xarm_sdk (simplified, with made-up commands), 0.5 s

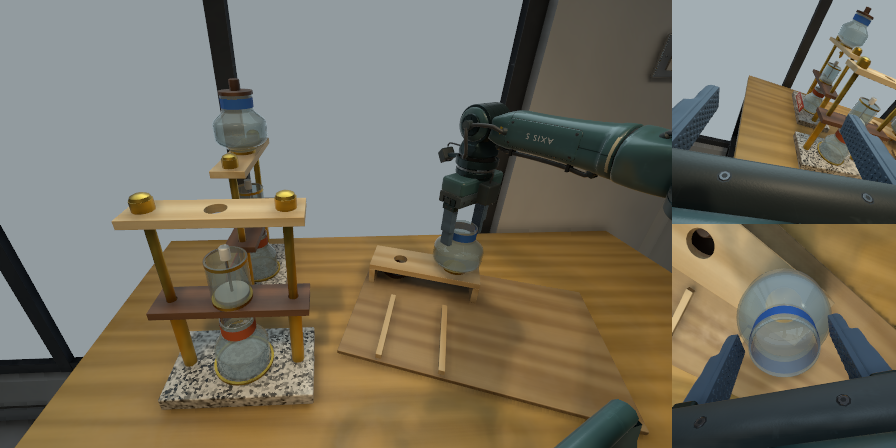R 483 -520 143, 0 0 -100, 8 -100 0, 76. L 399 275 269, 84 -54 -7, -52 -84 16, 110. Base. Head -28 29. Camera 110 -43 462, 78 -41 -48, -47 -88 0
right.set_servo_cartesian([483.1, -519.8, 142.8, 179.9, 0.1, 4.5])
right.set_gripper_position(589)
left.set_servo_cartesian([399.1, 275.1, 268.8, 113.1, -79.8, 34.7])
left.set_gripper_position(850)
base.move(0.0, 0.0, 0.0)
head.move(-28.0, 28.5)

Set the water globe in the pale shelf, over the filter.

right.set_gripper_position(337)
left.set_servo_cartesian([399.1, 275.1, 268.9, 113.0, -79.8, 34.8])
head.move(-27.9, 28.5)
